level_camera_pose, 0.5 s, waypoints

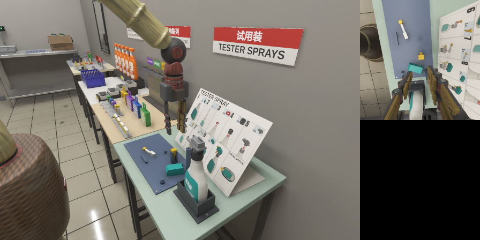R -20 358 632, 0 100 0, 87 0 49, 38. Camera 548, 0 46 89, 100 0 0
R495590408500600500587500549038

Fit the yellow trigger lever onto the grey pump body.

R491610418500600500586500552038
